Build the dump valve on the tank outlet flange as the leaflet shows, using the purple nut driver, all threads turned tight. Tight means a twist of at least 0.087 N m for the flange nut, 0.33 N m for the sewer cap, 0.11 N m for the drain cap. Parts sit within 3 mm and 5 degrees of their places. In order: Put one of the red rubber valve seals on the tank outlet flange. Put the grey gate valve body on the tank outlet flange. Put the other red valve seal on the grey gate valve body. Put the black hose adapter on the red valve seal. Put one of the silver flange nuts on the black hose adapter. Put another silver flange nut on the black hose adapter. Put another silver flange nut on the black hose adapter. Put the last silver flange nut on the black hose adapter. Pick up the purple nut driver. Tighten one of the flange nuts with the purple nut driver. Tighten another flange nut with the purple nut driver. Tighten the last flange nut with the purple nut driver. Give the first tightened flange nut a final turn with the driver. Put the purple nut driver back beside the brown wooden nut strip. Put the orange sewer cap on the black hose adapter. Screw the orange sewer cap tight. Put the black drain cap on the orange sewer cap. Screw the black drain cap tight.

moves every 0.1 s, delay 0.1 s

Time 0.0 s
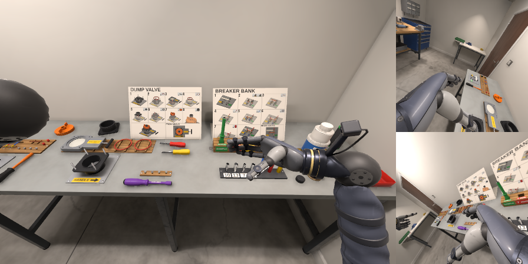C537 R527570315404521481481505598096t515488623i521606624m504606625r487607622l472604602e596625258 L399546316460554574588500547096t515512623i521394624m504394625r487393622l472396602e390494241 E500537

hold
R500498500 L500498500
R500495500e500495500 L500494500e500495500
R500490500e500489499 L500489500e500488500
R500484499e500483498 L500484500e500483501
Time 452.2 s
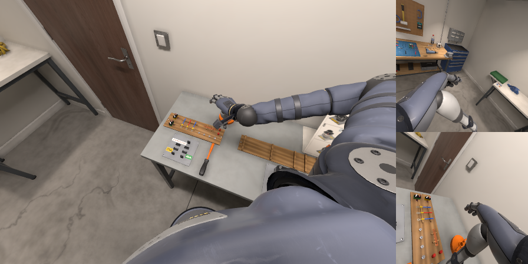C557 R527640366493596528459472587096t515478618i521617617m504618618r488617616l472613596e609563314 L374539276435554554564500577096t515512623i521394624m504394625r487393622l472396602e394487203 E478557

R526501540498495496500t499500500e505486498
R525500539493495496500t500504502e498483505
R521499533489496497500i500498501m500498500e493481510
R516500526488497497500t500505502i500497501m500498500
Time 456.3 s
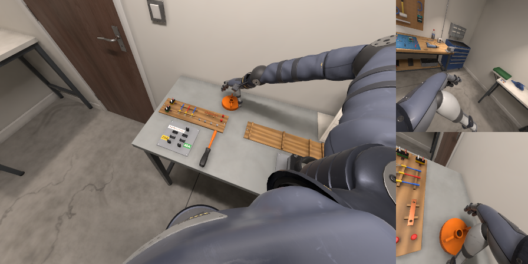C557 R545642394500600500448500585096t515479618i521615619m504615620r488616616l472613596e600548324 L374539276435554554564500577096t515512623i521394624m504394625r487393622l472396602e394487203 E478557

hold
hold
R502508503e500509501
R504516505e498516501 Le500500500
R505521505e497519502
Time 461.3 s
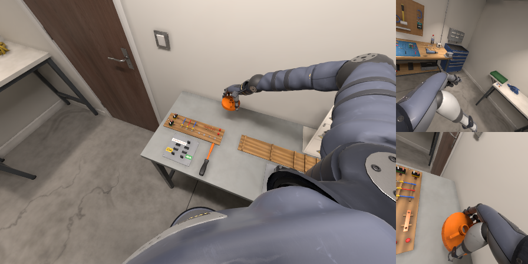C557 R546654396500600500448500585093t514492624i521601625m504601626r487596622l473594607e598558325 L374539276435554554564500577096t515512623i521394624m504394625r487393622l472396602e394487203 E478557

Rt501531503r501495500
hold
R500498499500499500500
R496497494501495500500
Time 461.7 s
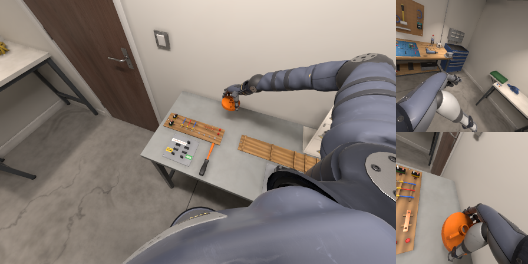C557 R546654396500600500448500585093t514492624i521601625m504601626r487596622l473595607e598558325 L374539276435554554564500577096t515512623i521394624m504394625r487393622l472396602e394487202 E478557

R491495488503489500500e508501494
R486493482505481500500e511504492
R483492478506474500500
R483494477505472499500
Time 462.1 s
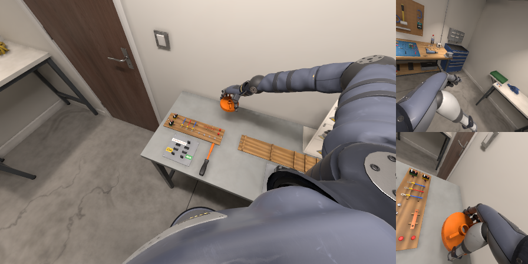C557 R544652393500600503439498579093t515492624i521601625m504601626r487596622l473595607e601558322 L374539276435554554564500577096t515512623i521394624m504394625r487393622l472396602e395487202 E478557

R484497479504472499500
R485499481503471498500 L500500500
R485499482503470498500
R485499482502469498500
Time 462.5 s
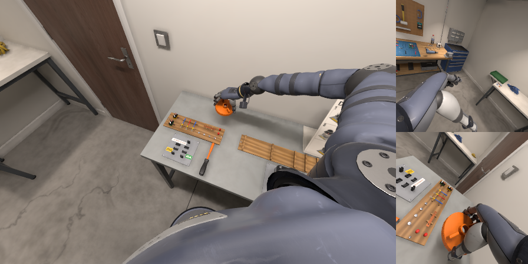C557 R536650383499599510410495543093t515492624i521601625m504601626r487596622l473595607e604562320 L374538276435554554564500577096t515512623i521394624m504394625r487393622l472396602e394487202 E478557

R486499482502469497500t499530503
R486499483502469497500
R487499484501470497500
R487499484500470497500
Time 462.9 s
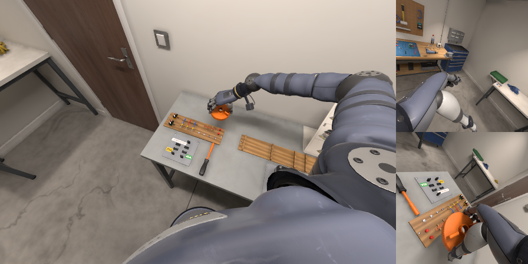C557 R530649376498599513400498499093t515492624i521601626m504601626r487596622l473595607e602566321 L374538276435554554564500577096t515512623i521394624m504394625r487393622l472396602e394487202 E478557

R487500484500469496500
R486500484500469496500e479502513
R486499484500470497500e477501514
R486499483499470497500e477500513
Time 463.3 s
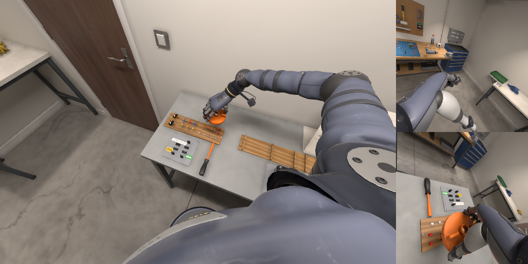C557 R524649370497599512408502460093t515492624i521601626m504601626r487596622l473595607e594568325 L374538276435554554564500577096t515512623i521394624m504394625r487393622l472396602e394487202 E478557

R486499482498470496500
R485498482497470496500
R484499481497470497500
R482500480497471497500
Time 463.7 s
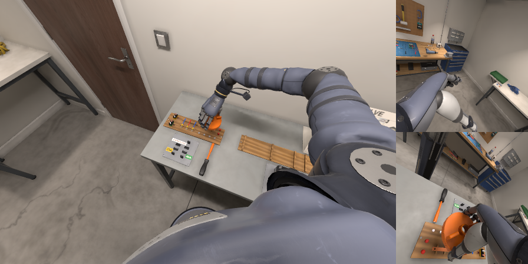C557 R518649361497600508440505420093t515492624i521601626m504601626r487596622l473595607e584570331 L374538276435554554564500577096t515512623i521394624m504394625r487393622l472396602e394487202 E478557

R481499478496472497500e466501512
R483499480496477497500
R486499485496484498500
R492499491498491499500
